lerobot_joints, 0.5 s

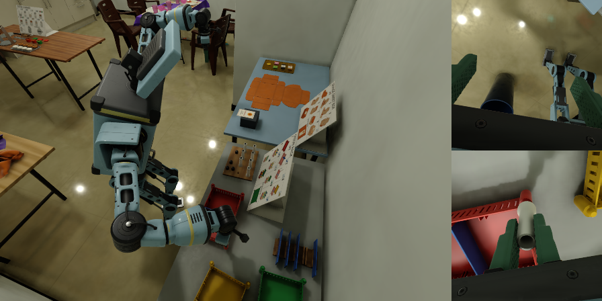R joints 103 85 -94 99 -94 74 -140, 410 -540 139, 1 0 -100, -43 -90 0, 18. L joints 14 125 26 97 126 -97 20, 412 434 482, 0 0 -100, 0 -100 0, 110. Torso joints 430. Base. Camera 372 -850 1070, 8 65 -75, 99 -12 0
{"right_j1.pos": 102.7, "right_j2.pos": 85.1, "right_j3.pos": -94.4, "right_j4.pos": 98.5, "right_j5.pos": -93.8, "right_j6.pos": 74.2, "right_j7.pos": -140.2, "right_grip.pos": 16, "left_j1.pos": 13.8, "left_j2.pos": 125.1, "left_j3.pos": 25.5, "left_j4.pos": 97.0, "left_j5.pos": 126.0, "left_j6.pos": -96.6, "left_j7.pos": 20.4, "left_grip.pos": 100, "t1.pos": 429.9, "forward.pos": 0.0, "left.pos": 0.0, "turn_left.pos": 0.0}

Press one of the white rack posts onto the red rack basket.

{"right_j1.pos": 102.1, "right_j2.pos": 84.8, "right_j3.pos": -94.6, "right_j4.pos": 98.3, "right_j5.pos": -93.9, "right_j6.pos": 73.5, "right_j7.pos": -140.1, "right_grip.pos": 0, "left_j1.pos": 13.8, "left_j2.pos": 125.1, "left_j3.pos": 25.5, "left_j4.pos": 97.0, "left_j5.pos": 126.0, "left_j6.pos": -96.6, "left_j7.pos": 20.4, "left_grip.pos": 100, "t1.pos": 429.9, "forward.pos": 0.0, "left.pos": 0.0, "turn_left.pos": 0.0}
